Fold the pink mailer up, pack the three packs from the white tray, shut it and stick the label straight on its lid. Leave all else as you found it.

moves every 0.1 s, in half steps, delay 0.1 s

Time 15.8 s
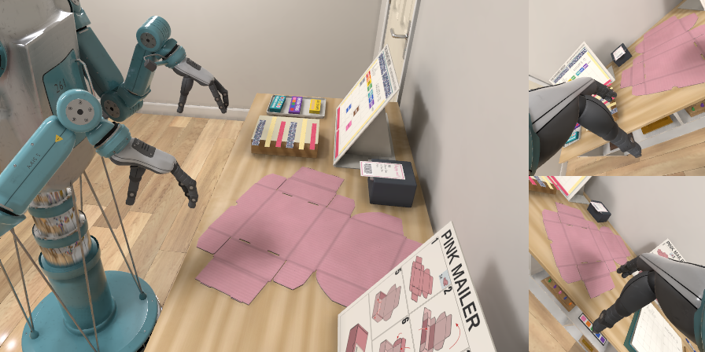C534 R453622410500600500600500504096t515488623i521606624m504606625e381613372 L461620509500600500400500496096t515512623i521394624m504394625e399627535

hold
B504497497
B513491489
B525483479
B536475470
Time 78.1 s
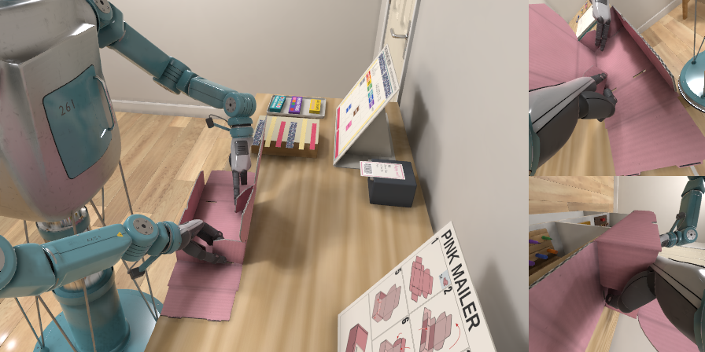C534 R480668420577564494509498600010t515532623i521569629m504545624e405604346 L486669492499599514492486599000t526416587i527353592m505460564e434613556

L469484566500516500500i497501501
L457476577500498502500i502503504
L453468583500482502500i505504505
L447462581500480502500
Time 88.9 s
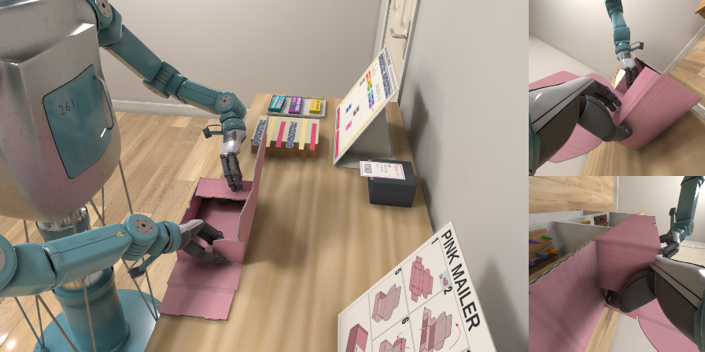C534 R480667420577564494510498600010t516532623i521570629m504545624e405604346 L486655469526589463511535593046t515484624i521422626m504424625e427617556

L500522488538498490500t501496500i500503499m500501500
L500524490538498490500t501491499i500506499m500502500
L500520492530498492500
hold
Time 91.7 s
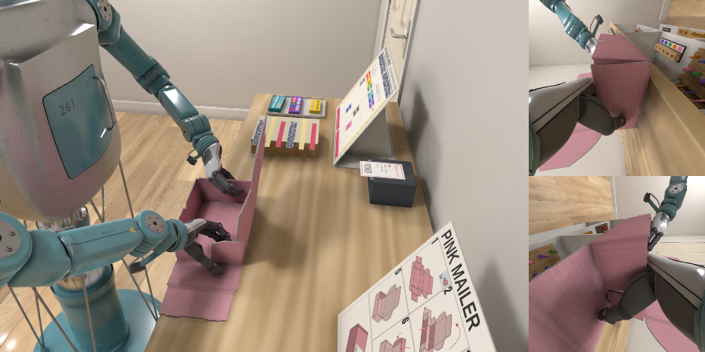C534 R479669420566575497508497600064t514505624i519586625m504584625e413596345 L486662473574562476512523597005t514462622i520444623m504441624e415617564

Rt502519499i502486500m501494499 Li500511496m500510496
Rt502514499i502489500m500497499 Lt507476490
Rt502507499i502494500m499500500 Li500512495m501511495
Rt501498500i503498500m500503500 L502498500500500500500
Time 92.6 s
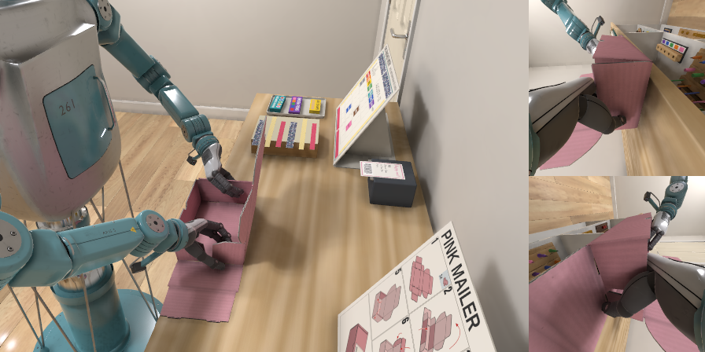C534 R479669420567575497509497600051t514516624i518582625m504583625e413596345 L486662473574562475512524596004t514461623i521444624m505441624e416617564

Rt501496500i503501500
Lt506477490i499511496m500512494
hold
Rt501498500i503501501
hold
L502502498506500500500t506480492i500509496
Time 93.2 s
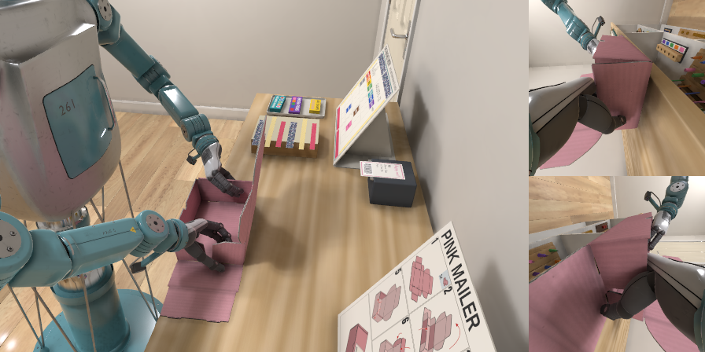C534 R479669420567575496509497600056t514512624i518582625m504584625e413596345 L486662473574562475512524596004t514462623i520444624m504441624e415617564

Rt501498500 L500504498520500498500t506482493i500508497m500511494
L500506496530500496500t506484494i500507498
L500510496532500496500t505484494i500506498m501509495
L500516498522498498500t505485494m501508496
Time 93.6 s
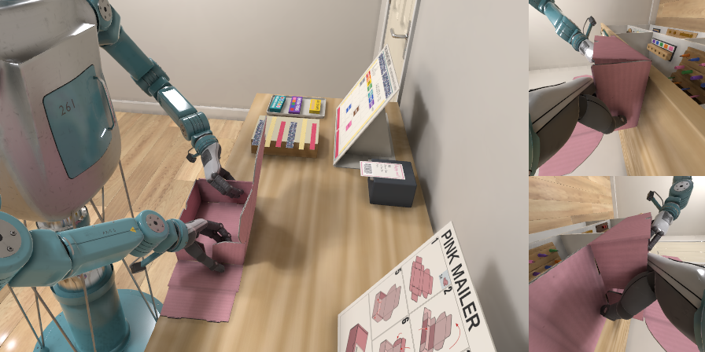C534 R479669419567575496509497600057t514511624i518583625m504584625e413596345 L486662472576564485513508599004t515462623i521444624m503443623e415619561

L500524500i500505498
L500530502500500502500t504486495
L500536502
L498536502498500504500
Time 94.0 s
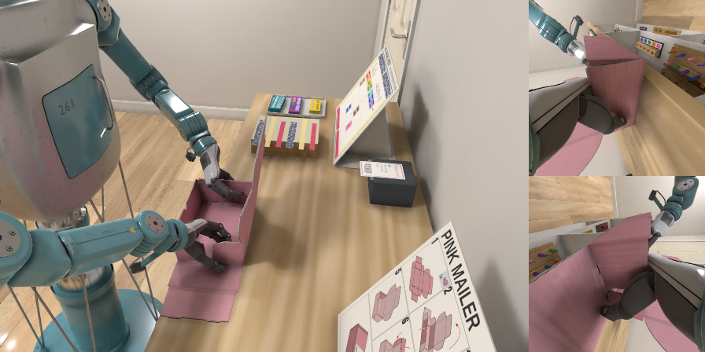C534 R479669419567574496509497600057t514511624i518583625m504584625e413596345 L486664472577563488513503599004t515463623i521444624m504444622e414621559

L498542504496500504500t502485495i499507497m500502501
L500544504
hold
hold
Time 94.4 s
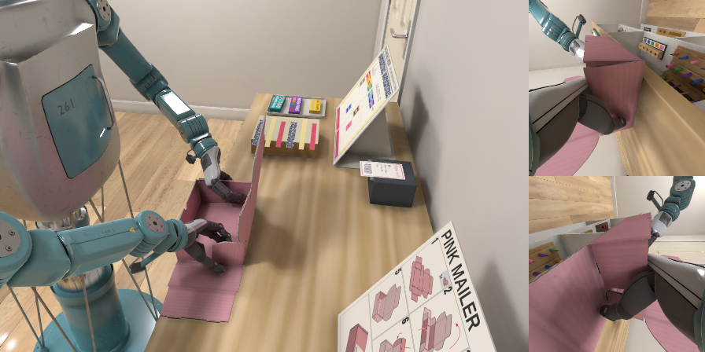C534 R479669419567574496509497600057t514511624i518583625m504584625e413596345 L486665472575565487511506599005t512464623i520445623m504444624e415620559

hold
hold
hold
hold
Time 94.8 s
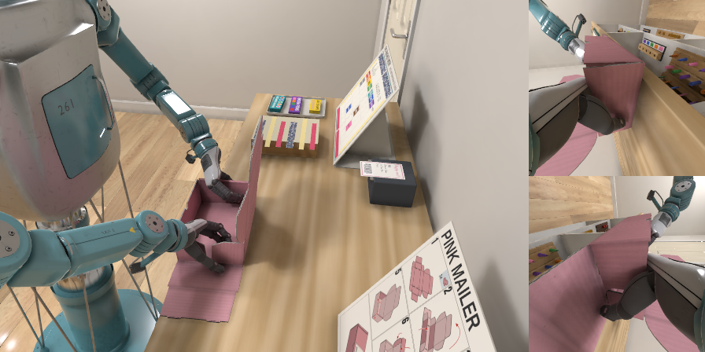C534 R479669419567574496509497600057t514511624i518583625m504584625e413596345 L486666472574566488511506599005t511464623i520445623m504444624e415620559

Rt501502500i503497500m500497500 Lt506485495
Rt501509500i503489500m500490499 L500528504504502494500t503493498i500502499m500501499
Rt502519498i503482498m500486498 L500520502t500501500i500499500m500499500
Rt503529495i502476497m500486498 L500514502504500492500
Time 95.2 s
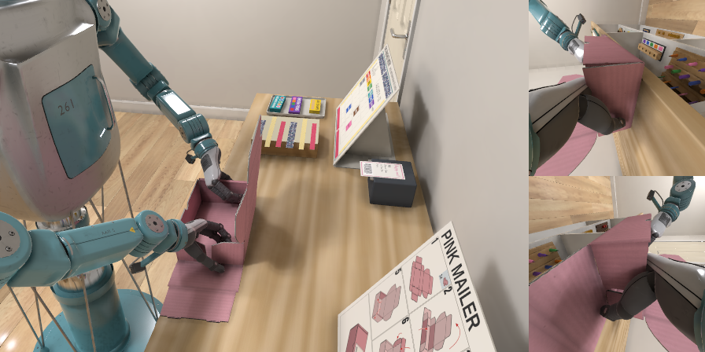C534 R479669420567574496509497600050t514514624i518582625m504578625e413596345 L486666472574566489511505599006t511464623i520444624m504443624e415621559

R498512492t503526494i502475496m501490498 L500506500506500492500t500502500i500499500m500498500
R494488488494502496500t502520494i502475495m501491498 L498500498506500494500t500502500i500498500m500498500
R490458488492502488500t501512496i502482496m500492499 L500490498504500496500t500503500i500497500m500497500
R488430496494502482500t498483506i501510504m500504503 L502470498504500508500t502510500i500488501m500490501e514496500
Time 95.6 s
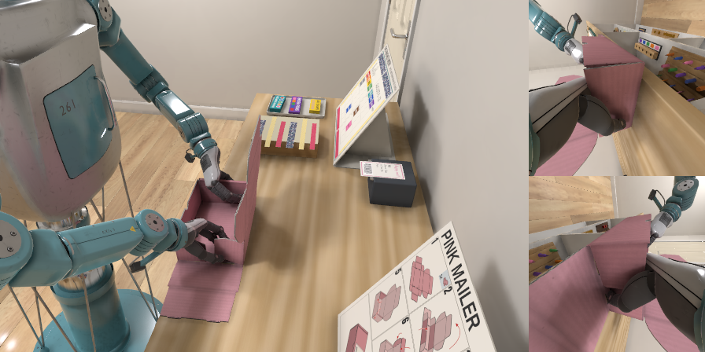C534 R479667419568573495509498600003t517542618i520557621m505564622e411595343 L486665472575566491511501599011t510467624i520442624m504441624e414622558

R484426498496504484500t497478506i501515504 L504452500504500524500t503515500i500483501m500485501
R484444492500506492500t498477506i501516504m500507502 L504452498504500530500t504518500i501479501m500482501
R490472492t499492501i501505500 Lt503519501i501480501m500481501
R496494496t501500500 L500494500t502518501i501480501m500482501
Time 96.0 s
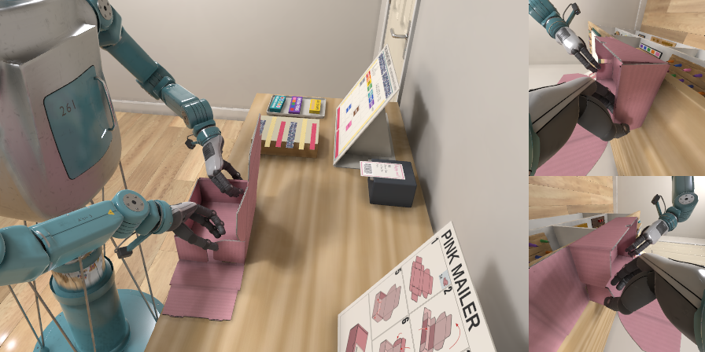C534 R476653417574567491513499599034t515521625i521572626m504569625e407592339 L486656472564576493511500599044t514483624i521423625m504425625e422618559

Rt500503499i500497499 Lt501515500i500486500m500484500
Rt500502500 Lt500509500
R500500500 L500500500
Rt500501500
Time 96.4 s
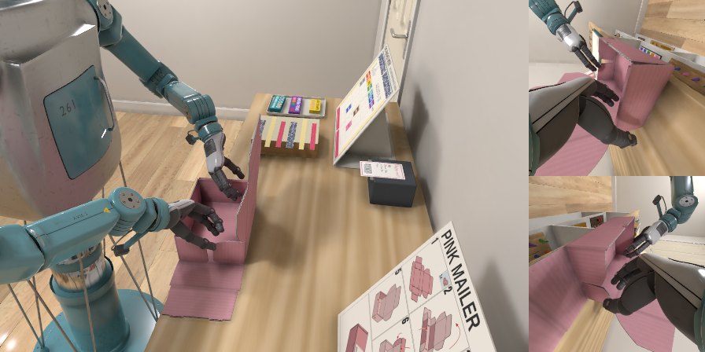C534 R476653417574567491513499599031t515524624i521569625m504569625e407592339 L486656472564577493511500599079t515500624i521406625m504407625e422618559

R492490494502504502500 L500490500502500510500
R484480484506508506500 L502476500502500520500
R476484474510512514500 L506458498502500530500
R470496466514516524500 L506452494504498536500
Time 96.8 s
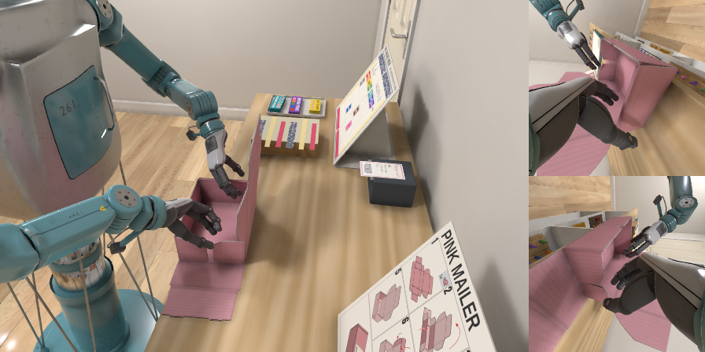C534 R473650415571569490516497599030t515524624i521569625m504569625e404589336 L486653472556582494511500599080t515501625i521406625m504406625e428615558

R468506464516518530500 L502456482503498540500
R468508462516518532500 L498466468503496540500
R466506464516518532500 L495478454503492540500
R466502464516518532500 L491490446503490540500
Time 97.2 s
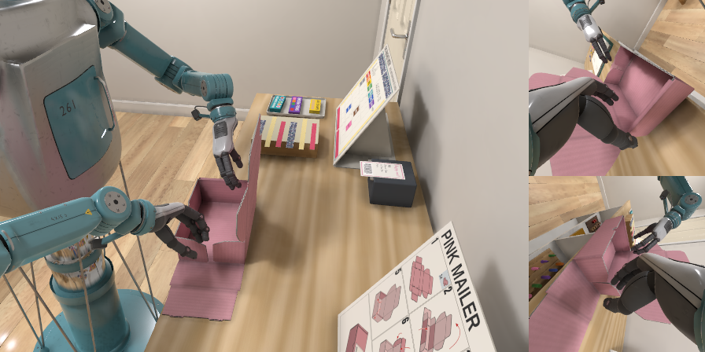C534 R466651407554584491530491595030t515524624i521569625m504569625e399583331 L485645467531595497508500600080t515501625i521406625m504406625e439613549

R466502466516520532500 L491504444502490538500
R466502466516520532500 L491516444502492536500
R466502466516518532500 L493544458502494528500
R466502466516518530500 L496574478500496514500
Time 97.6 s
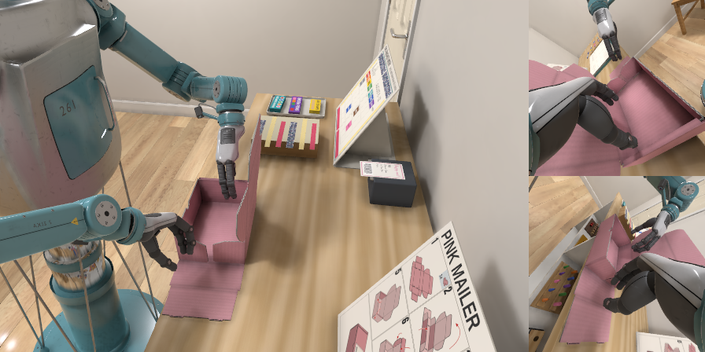C534 R458652400532595495546489588030t515524624i521569625m504569625e394576328 L482647456504600500502500600080t515501625i521406625m504406625e445614536

R460506467516520528500 L500590494500498504500
R452512471518522528500 L500592500
R444526473518524520500 L498572500
R438544477516526508500 L498548500
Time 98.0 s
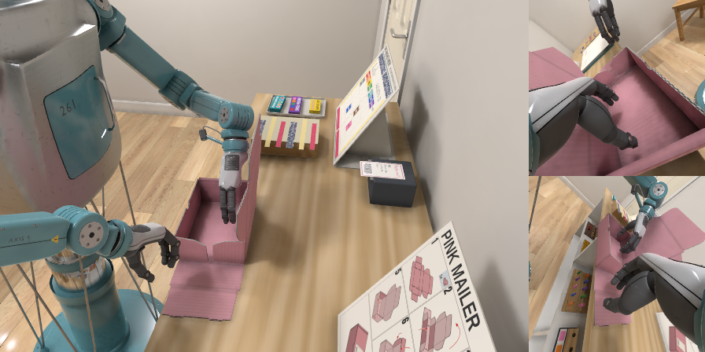C534 R448654394512599504561489579030t515524624i521569625m504569625e386572326 L482665454500600500501500600080t515501625i521406625m504406625e441618533

R438550483512524502500 L500526500
R450544491508518498500 L498514500
R462538496506514496500
R466536496506514494500e466522506 L496512504m500498501
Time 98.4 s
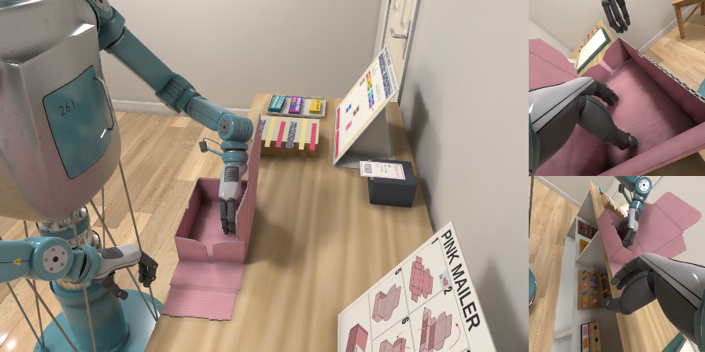C534 R437663391512599510572484567030t515524624i521569625m504569625e375577326 L482668454501600499501501600080t515501624i521406625m504407625e440619533

R464536496506514494500e466520506 L496512504502502502500t501499500m500497501
R462538496506514494500e464526510 L492512504
R460542497506516494500e458530511 L490512504502504502500m501497501
R460544497506516492500 L486512504m501496501
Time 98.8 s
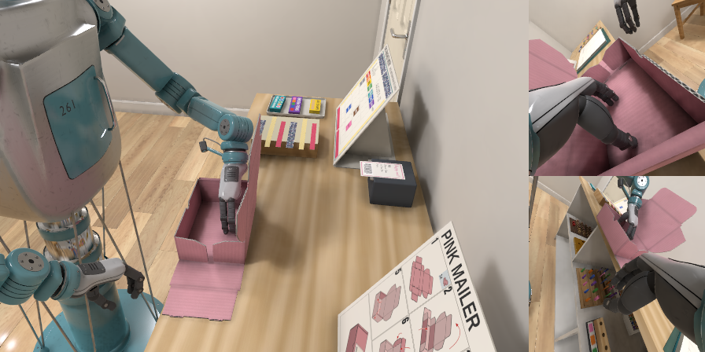C534 R429671390517598513578478559030t515524624i521569625m504569625e368582328 L482668454501600499501501600080t514501624i521406625m503407625e440619533

R466532498504512494500 L484512504502504502500
R482516498 L484512504502504502500t503499500m502497501
L486514504502504502500
L488516504504504502500
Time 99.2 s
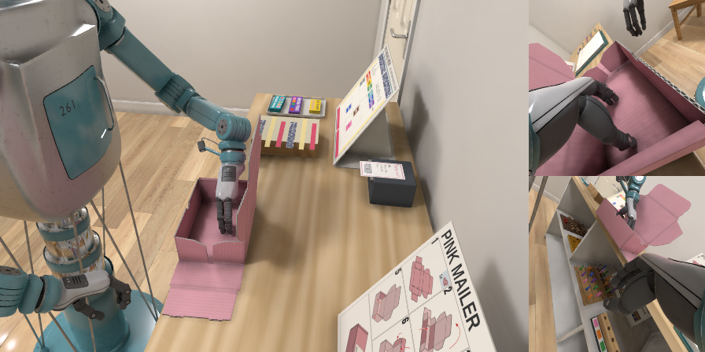C534 R424676389522597514581474553030t515524624i521569625m504569625e363585329 L480668454501600499504501600081t513501624i521406625m503404625e439619534

L488518504t504499501m502499501
Lm503500501
hold
hold
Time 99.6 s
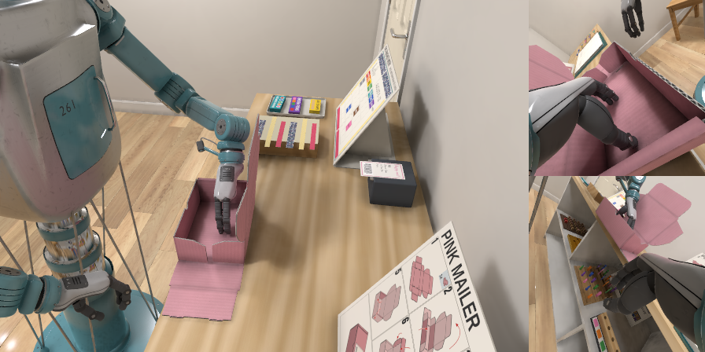C534 R424676389522597514581474553030t515524624i521569625m504569625e363585329 L479668454502600499505501600081t515501625i521406625m504404625e439619534

Lm502501501
Rt500507500i500507500m500493500
Rt501517498i499515501m500486494 Lt502498500
Rt503528490i499515501m500486494
Rt504528488i500515500m501487493 Lm502502501
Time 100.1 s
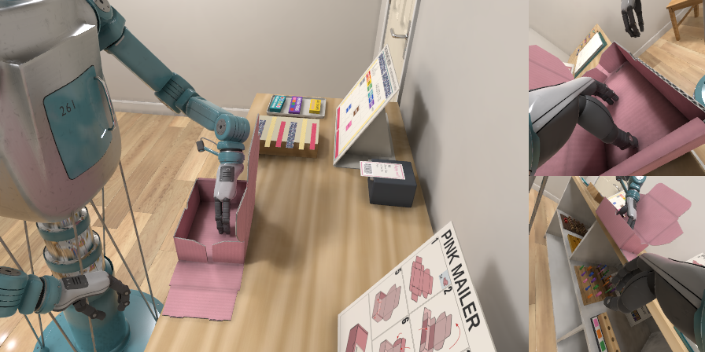C534 R424676389522597514581474553020t516534624i521579626m504560622e364585329 L479668454501600499505501600081t515501624i521406625m504404625e439619534

Rt505526485i502515499m501488492
Rt506523482i502515498m501488492
Rt505520482i502515497m500489491 Lm501503501
Rt504516485i502515496m500490490
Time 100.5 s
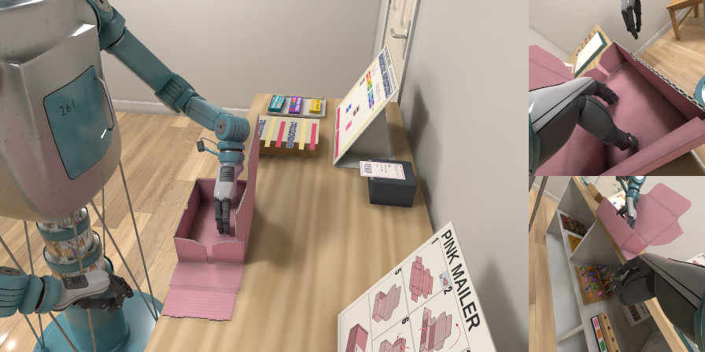C534 R424676389522597514581474553000t522567605i522597625m505545613e364585329 L479668454501600499505501600081t515501624i521406625m505404625e439619534

Rt503512489i501515495m500490490
Rt502509493i501515495m500491490 Lt502497500
Rt501506494i501514493m500492489 Lm501504501
Rt501503495i501514493m500493489
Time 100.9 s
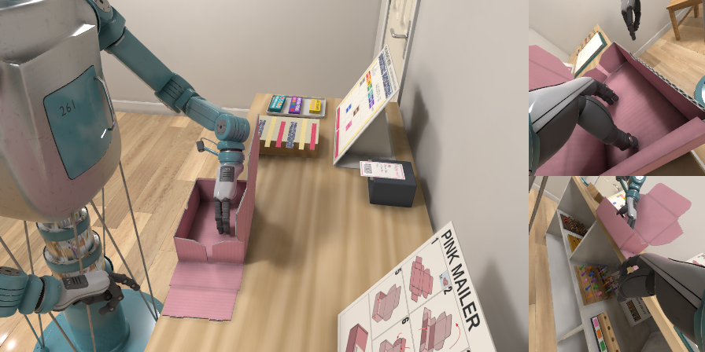C534 R424676389522597514581474553000t526581592i524616619m505533601e364585329 L479668454501600499505501600082t515501624i521406625m504404625e439619534

Ri501512492m500494489
Ri501512492m500497492
R510494498500504502500i501508494m500499494 Lt502496501
R524486494496508510500t500500499i501508493m500500495 Lm501505501
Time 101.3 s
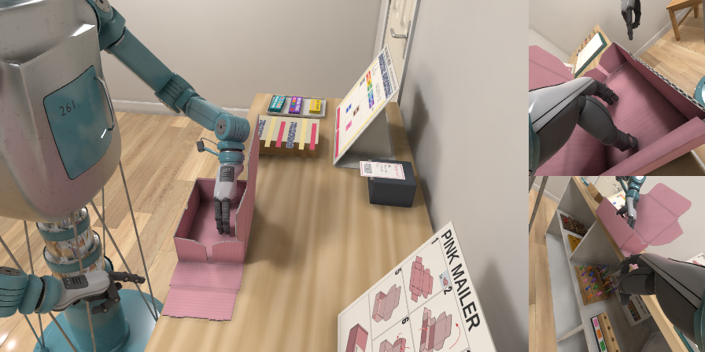C534 R424676389521597514581475553000t526583588i525631609m505527588e364585329 L479669454501600499505501600082t515502624i521406625m504404625e439619534

R536480490494512516500i501505495m500501495
R542476489492514518500i501505495m500501495
R546472489492516520500m500501496 Lt502495501m501505502
R552470487492518522500i500505495m500502496 Lm501506502
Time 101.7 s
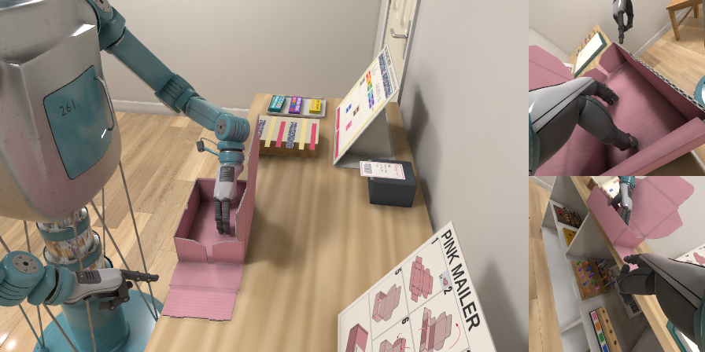C534 R432672387512599508588486546000t526583587i526636605m505528582e371582328 L479668454501600499505501600082t515502624i521406625m504404625e439619534

R560466487490520526500i500505495m500502496
R566464489490520528500i500505495m500502496 L494518506
R572464489490520530500i501504495m500502496
R578468489490520528500i501504495m500502496 L494514506
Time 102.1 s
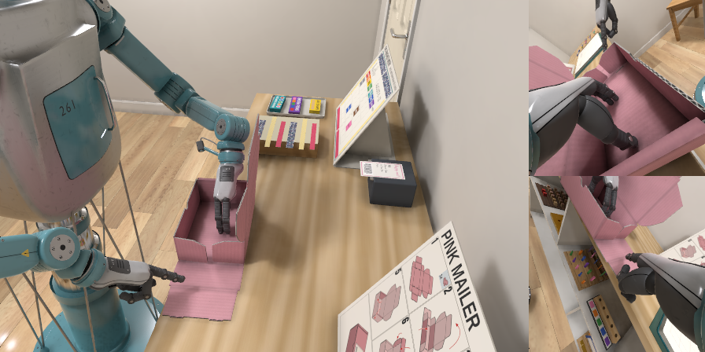C534 R444665384494600500594505533000t526583587i526642599m505530577e382583328 L479668454501600498505502600081t515501624i521406625m504405626e439619534

R588476491492516522500i500501498m500502496 L494500506m502506501
R594488491494512514500m500502496e578520523 L494492506m502506500
R594502491m500502496 Lt499500500
R580518493m500503497 Lt499503499m500499499
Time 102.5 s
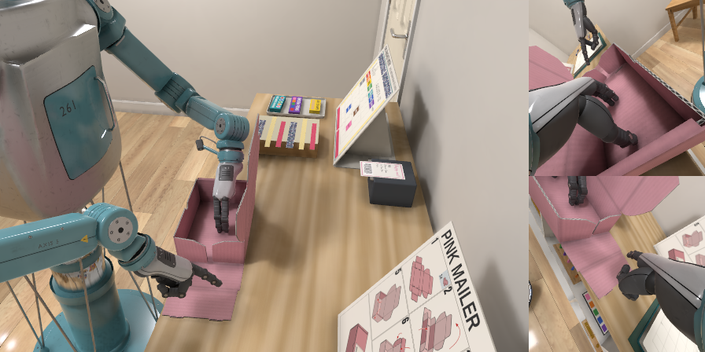C534 R462661382480598496595521522000t526583587i527643597m505533572e398587333 L478668454500600500505500600074t517497625i521406625m506410626e439619535

R548538497m500503497 L500498500m499496499
R518550498m500503497 Lm499495499
R500548500m500503497 Lt499501500m499497500
R492534500m500503497 Lt499501500
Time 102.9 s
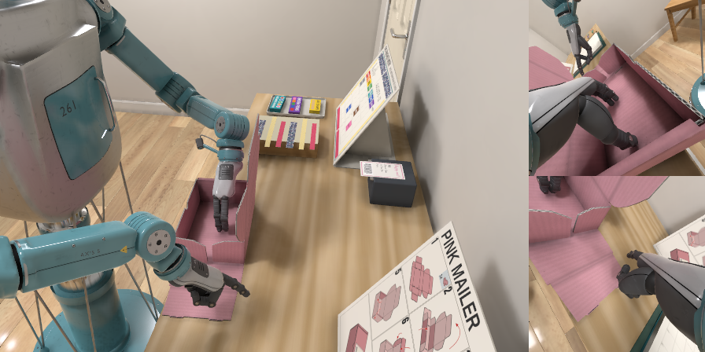C534 R471669381480598496595521522000t526583587i527643597m505536568e402592337 L478667454500600500505500600079t516500624i521406625m505406625e439619535

R480518502500500500500m500503497
R472504502
R466500504
R466502502i501499502
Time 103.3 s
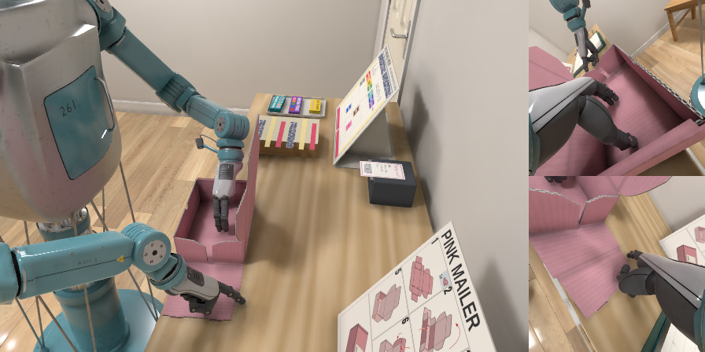C534 R467672381480598496595520522000t526583587i526644596m505540564e399593336 L478667455500600500505500600080t515501624i521406625m504406626e439619535

R468502502
R472494502i501498503
R480478502i501497504
R476464504500500500500i501500500 L504502500500502500500
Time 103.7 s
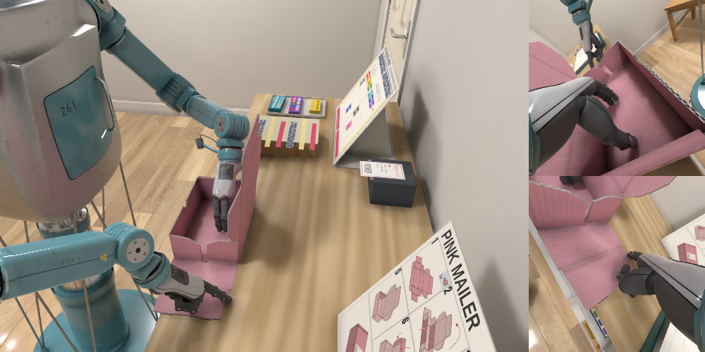C534 R460671382480598496595520522000t526583587i527643598m505540564e395591334 L478667455500600500505500600080t515501624i521406625m504406626e439619535

R448456507502498496500i500502497 L514504500500504500500
R422468509504492490500i499503496 L518508500498506500500
R416496511508486482500i499503496 L510516500
R422522515510482474500i500504495 L502520502
